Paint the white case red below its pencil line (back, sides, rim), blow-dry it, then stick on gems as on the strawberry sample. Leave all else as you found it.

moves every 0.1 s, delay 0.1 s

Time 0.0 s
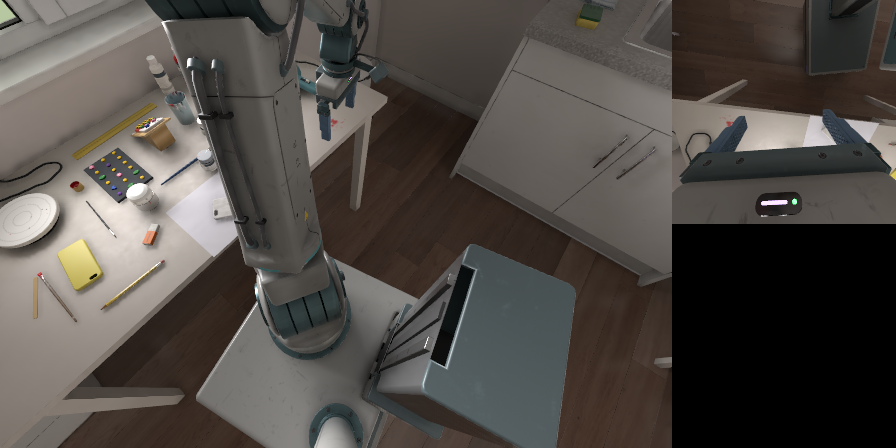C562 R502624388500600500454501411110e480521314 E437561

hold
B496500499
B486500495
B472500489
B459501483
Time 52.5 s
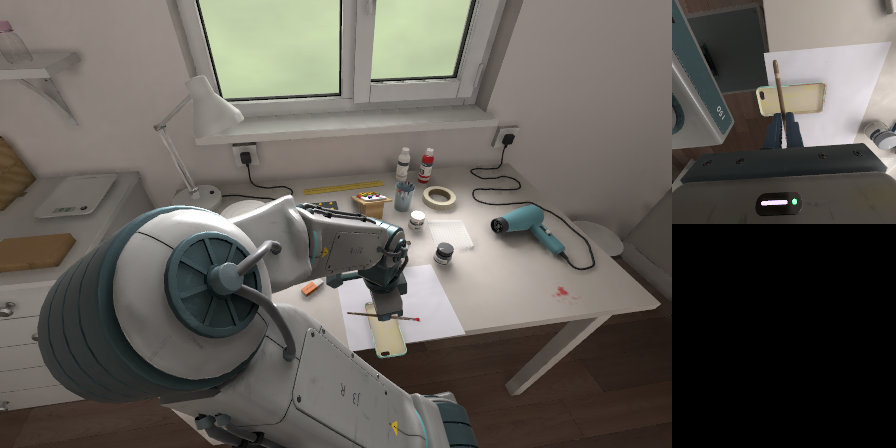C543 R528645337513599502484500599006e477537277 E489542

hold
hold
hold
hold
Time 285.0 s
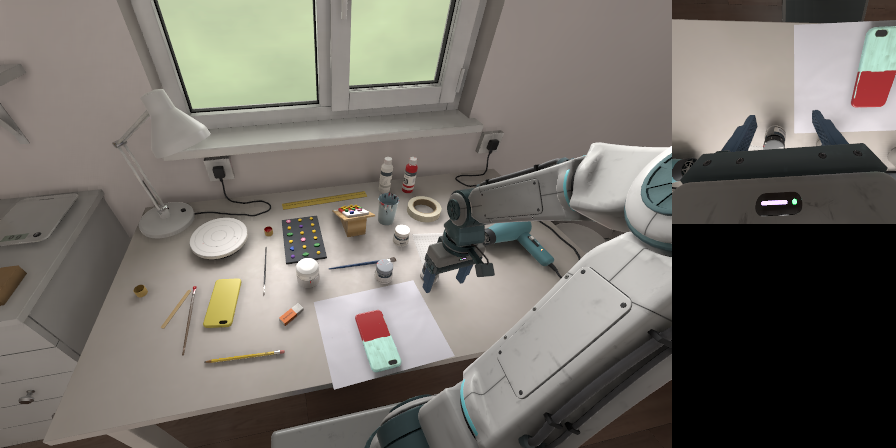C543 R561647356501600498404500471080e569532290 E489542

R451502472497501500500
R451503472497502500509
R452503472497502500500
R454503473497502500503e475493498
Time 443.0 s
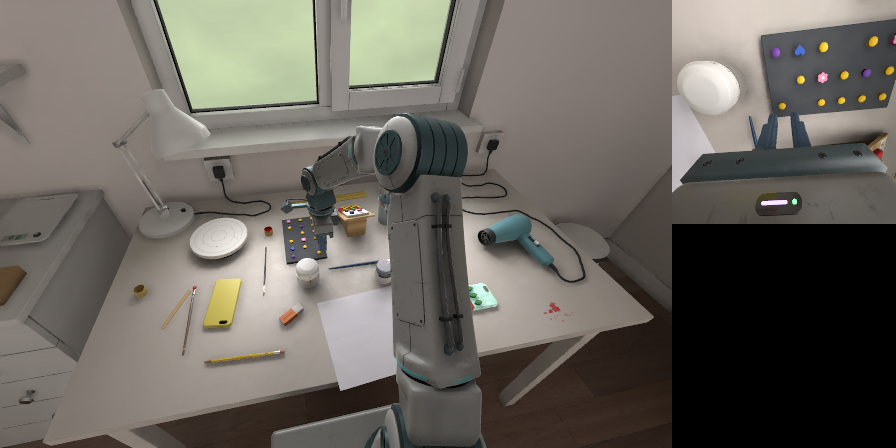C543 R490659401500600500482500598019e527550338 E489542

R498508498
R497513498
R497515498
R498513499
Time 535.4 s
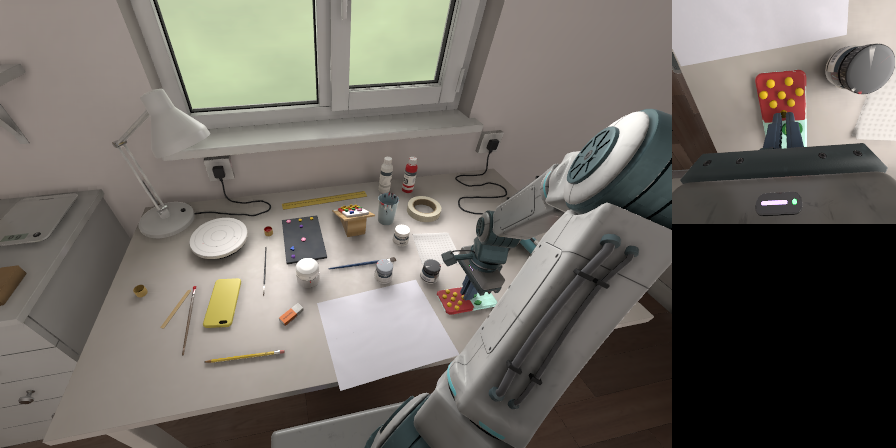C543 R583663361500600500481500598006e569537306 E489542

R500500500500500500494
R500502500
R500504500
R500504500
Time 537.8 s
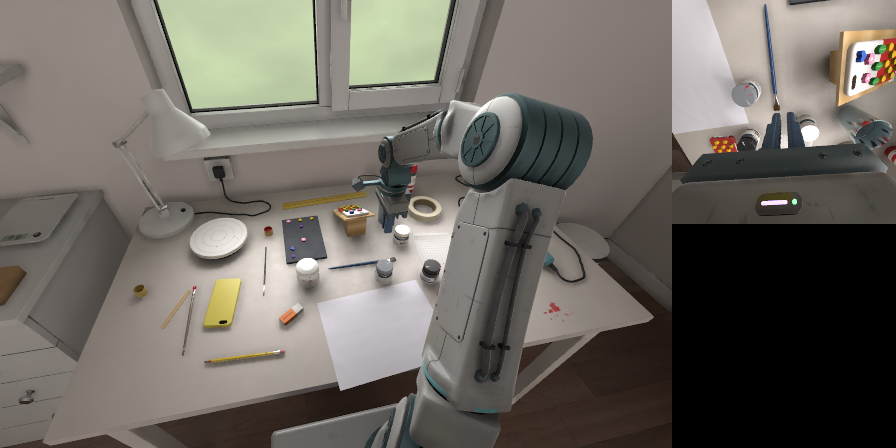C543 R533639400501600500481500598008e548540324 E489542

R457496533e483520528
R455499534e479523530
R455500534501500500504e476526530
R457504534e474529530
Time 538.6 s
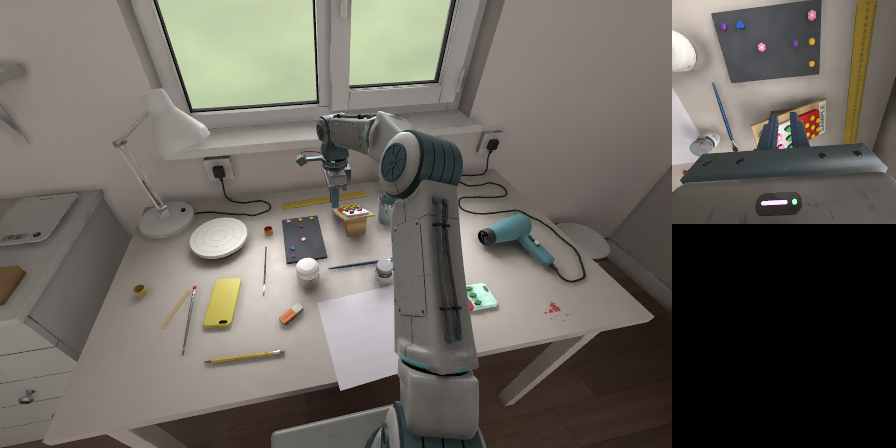C543 R497641428500600500481500598016e530562348 E489542

R470537523500499500503
R477530518
R484521513501500500500
R492510506
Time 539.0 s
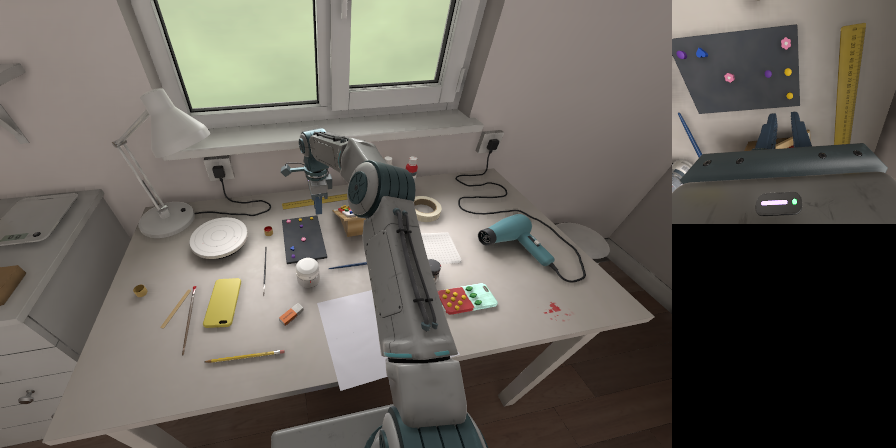C543 R484656437500600499481501598019e517582358 E489542

R497503502
hold
hold
hold
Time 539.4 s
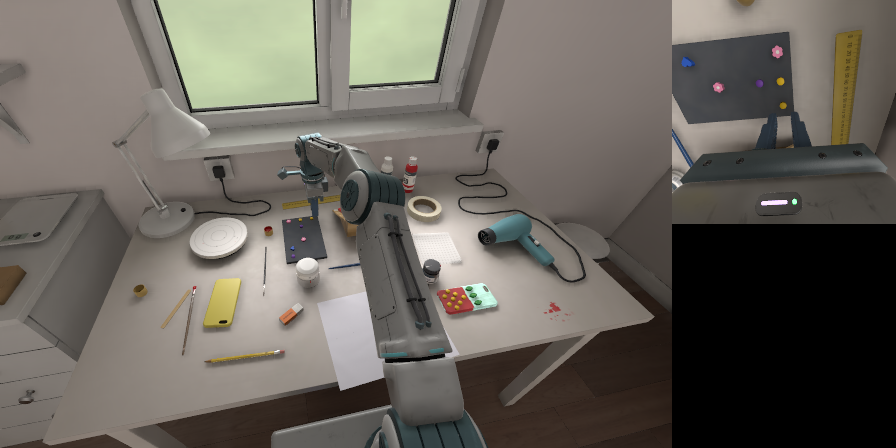C543 R483658439500600500481500598019e516583359 E489542

R499504500
R498508499
R496513499
R496514499
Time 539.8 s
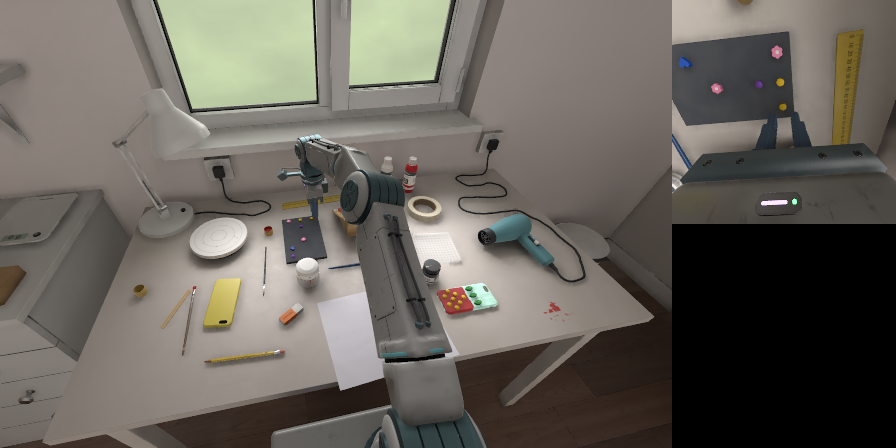C543 R482660438500600500481500598019e516584359 E489542

R498512500
R500507500
R500503500
hold
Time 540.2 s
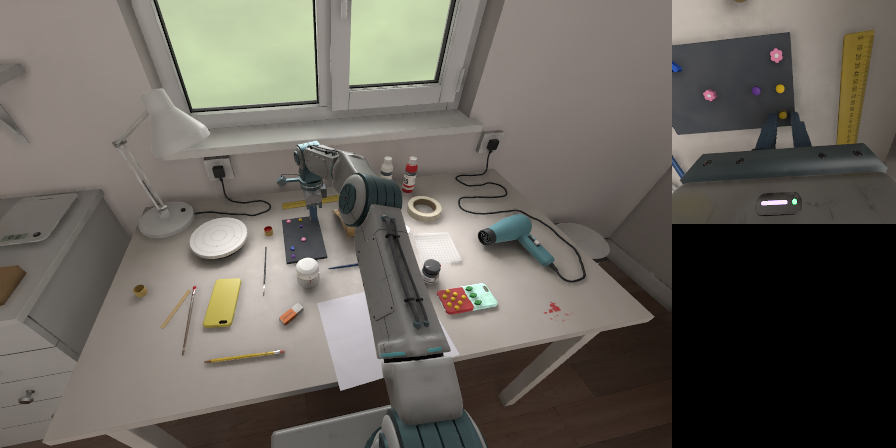C543 R481664438500600500481500598019e515586359 E489542

R500500500500500500490
hold
hold
hold
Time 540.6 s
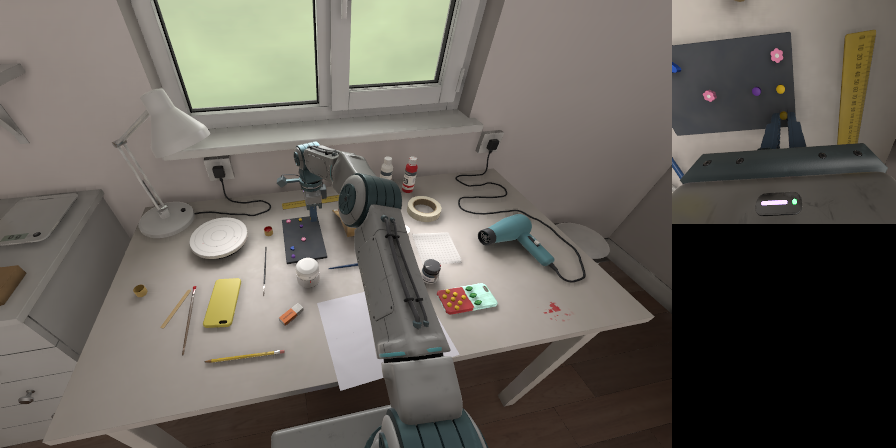C543 R481665438500600500481500598010e515586360 E489542

R500500500500500500495
R500500499500500500495
R500500499500500500495
hold
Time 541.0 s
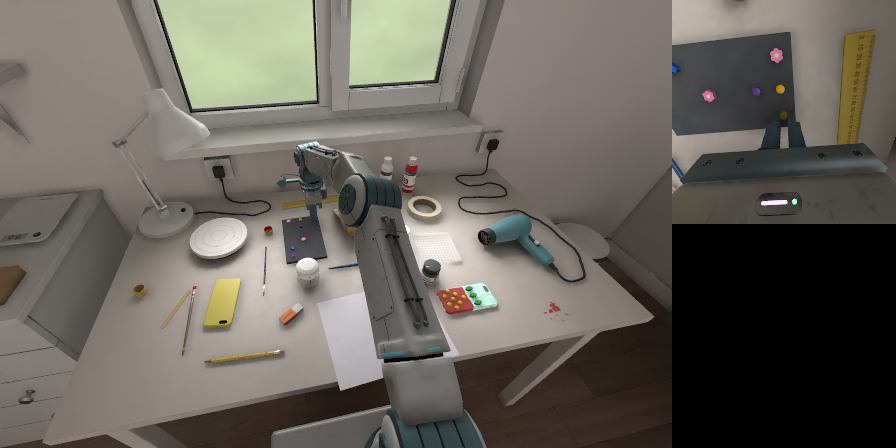C543 R481665438500600500481500598010e515586359 E489542

hold
hold
R501495500
R503488498
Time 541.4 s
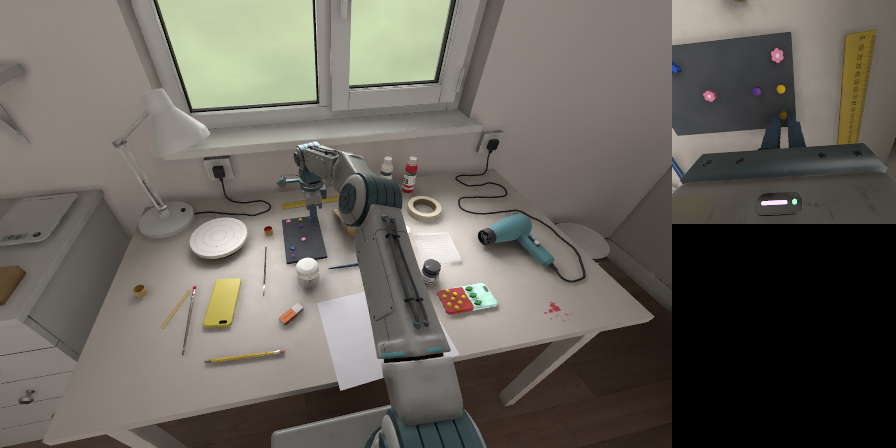C543 R481665438500600500481500598010e515586359 E489542

R510477492
R518469485e521465488
R526463479
R531463476
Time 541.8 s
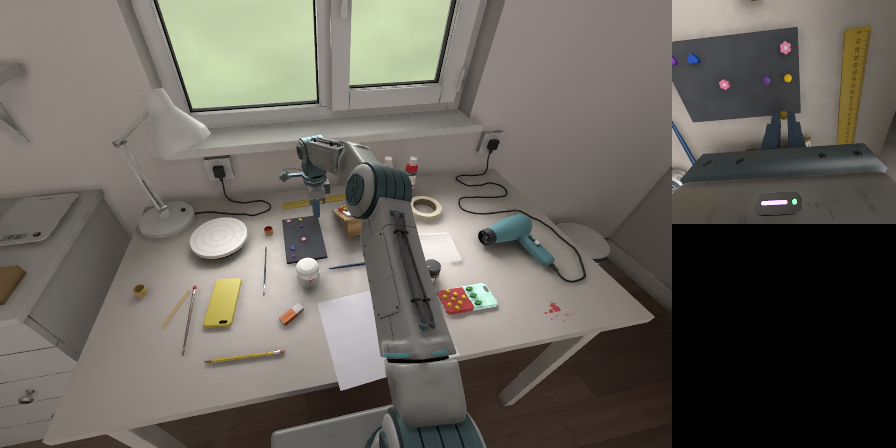C543 R485656435500600501481499598010e520577357 E489542

R532463474
R533466473
R536474471
R538484469
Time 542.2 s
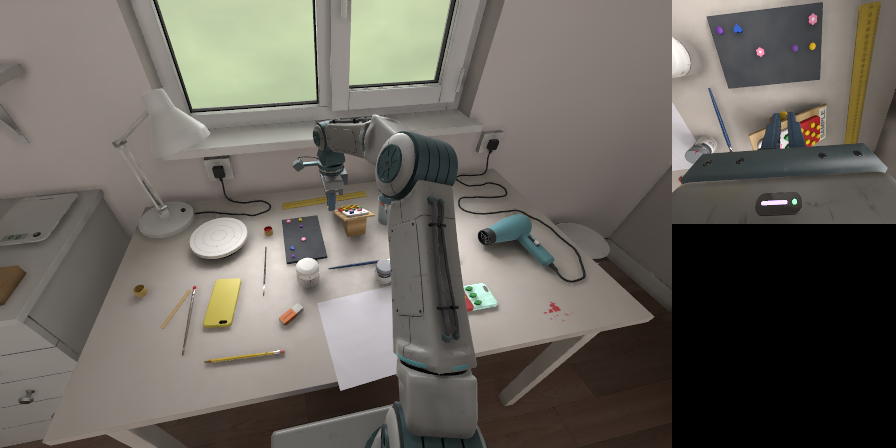C543 R500640423500600501481499598010e533554343 E489542

R540493468e526472472
R540498467e525476472
R542502467
R541505467
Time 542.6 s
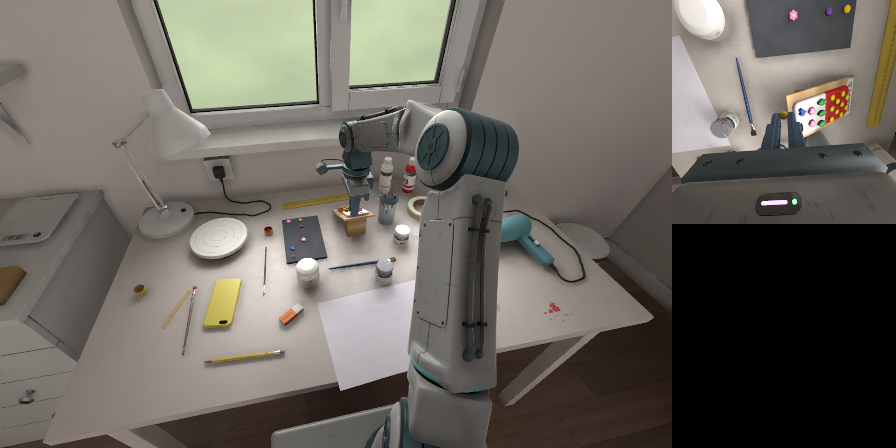C543 R517637409500600501481499598010e543544330 E489542

R541508467
R541509467
R541510467
R541510467
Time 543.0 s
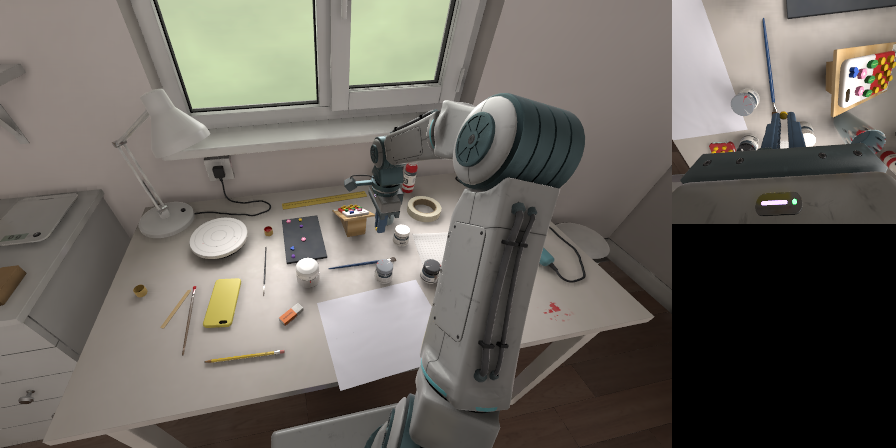C543 R532640397500600501481499598010e548538322 E489542

R541510467e515491477
R542510467
R542511467
R541511467
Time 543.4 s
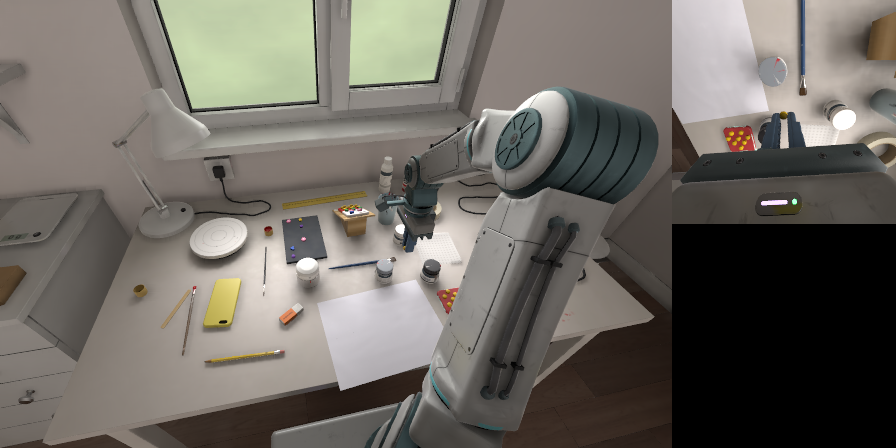C543 R549645383500600501481499598010e553534312 E489542

R540511468
R540513468
R539516469
R538519470
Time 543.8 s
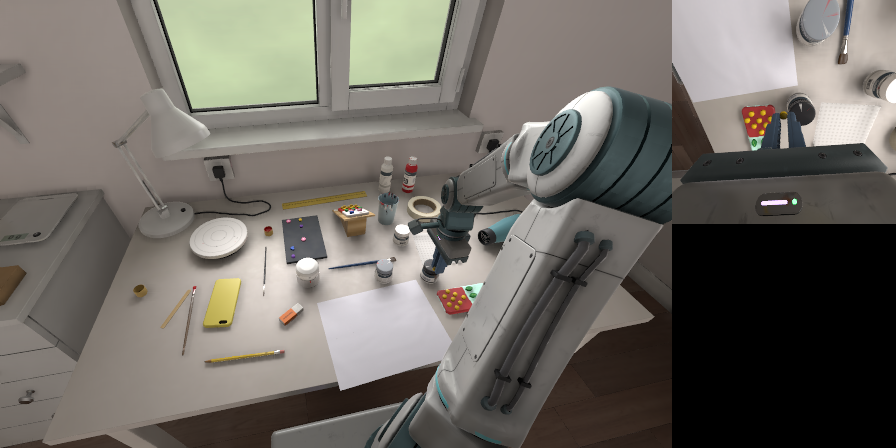C543 R567650370500600501481500598010e558532305 E489542

R536521472e520504492
R532521474
R522518482
R512513491
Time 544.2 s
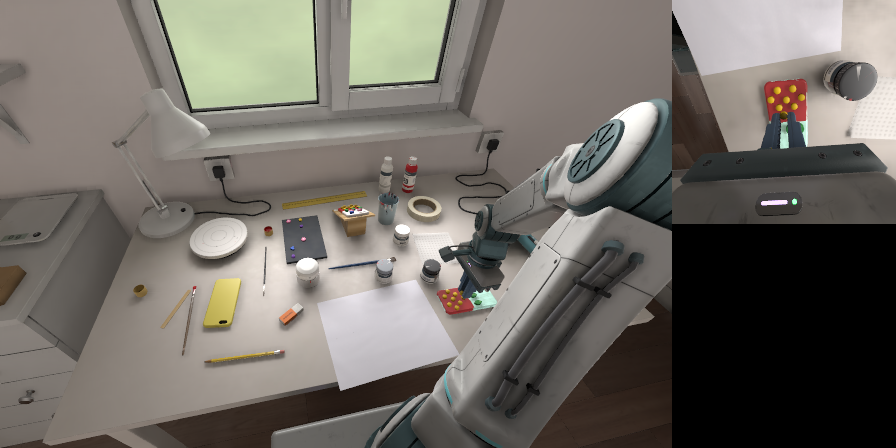C543 R583659357500600500481500598010e567534302 E489542

R504507497
R501502498
hold
R500500500
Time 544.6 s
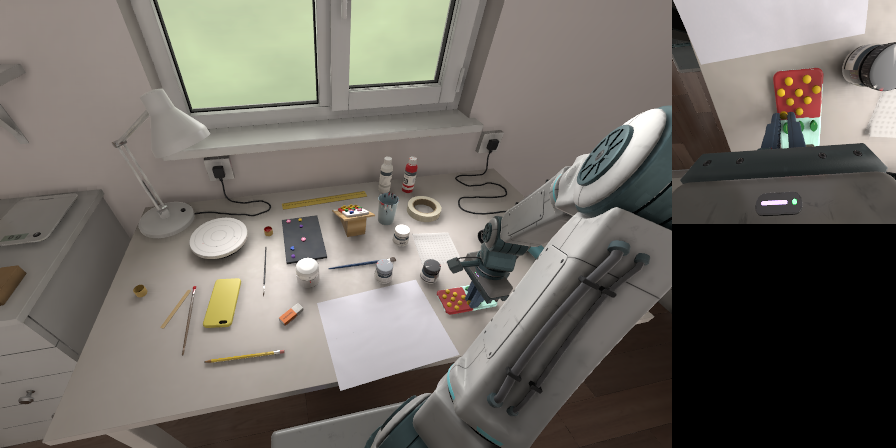C543 R585662355500600500481500598010e568535302 E489542

hold
hold
hold
R500502500
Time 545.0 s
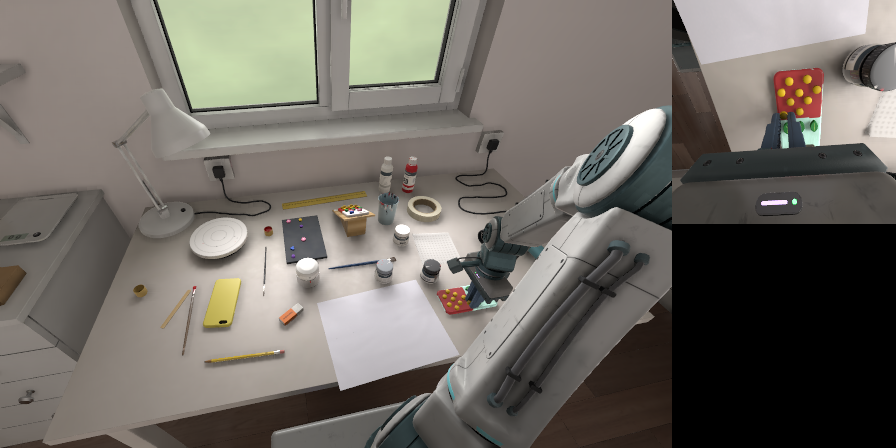C543 R585662355500600500481500598010e568535302 E489542

R500504500
R500507499500501500500
R500509499
R500508500
